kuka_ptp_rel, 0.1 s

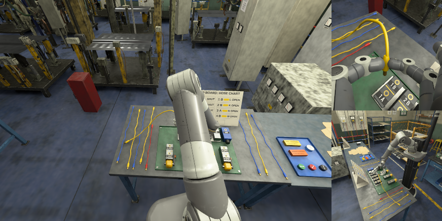R joints -2 56 -33 117 -29 -87 139, 676 -104 228, 77 40 -50, 50 -86 8, 4, tips 0 -16 157, 30 95 176, 0 11 160, -30 94 177. Torso joints 983. Base. Head -13 45. Camera 19 138 995, 69 -16 -71, -22 -97 0

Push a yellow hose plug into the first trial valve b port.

PTP_REL {A1 1.41, A2 3.11, A3 1.03, A4 -3.19, A5 1.43, A6 -0.13, A7 -0.10}
GRIP(0.0)
